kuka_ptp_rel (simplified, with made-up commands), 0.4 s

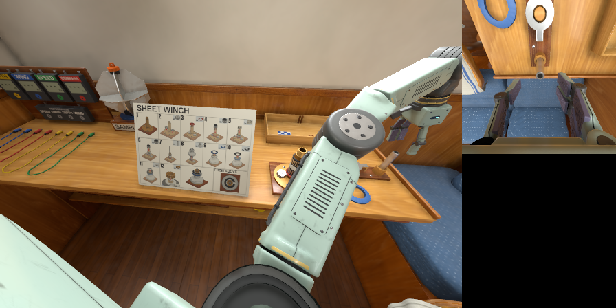R joints 5 111 95 35 65 93 -150, 858 -325 1014, 7 -24 -97, 95 31 -1, 66. Torso joints 604. Base. Camera 232 35 1340, 67 31 -67, 42 -91 0

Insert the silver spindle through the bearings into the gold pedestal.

PTP_REL {A1 -0.10, A2 -0.08, A3 0.15, A4 0.60, A5 0.24, A6 -0.79, A7 -1.01}
